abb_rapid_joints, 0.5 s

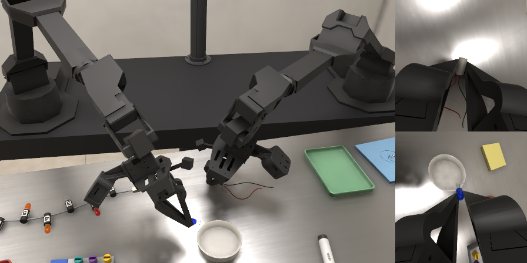R joints 34 29 84 16 31 103, 537 -112 69, 42 45 -79, 87 5 49, 8. L joints 52 57 37 16 80 112, 393 -40 12, -14 -26 -96, -89 46 0, 12. Camera 927 -143 559, -78 10 -61, 12 99 1
T_ROB_R: MoveAbsJ [34.2,28.7,83.8,15.9,31.1,103.4], vmax, fine, tool0;
T_ROB_R: g_MoveTo 8.5;
T_ROB_L: MoveAbsJ [51.7,56.6,36.8,15.8,80.0,112.2], vmax, fine, tool0;
T_ROB_L: g_MoveTo 11.9;

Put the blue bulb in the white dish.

T_ROB_R: MoveAbsJ [33.9,29.9,82.2,16.4,31.8,103.0], vmax, fine, tool0;
T_ROB_R: g_MoveTo 0.0;
T_ROB_L: MoveAbsJ [52.0,56.3,37.2,14.8,79.3,111.9], vmax, fine, tool0;
T_ROB_L: g_MoveTo 29.7;
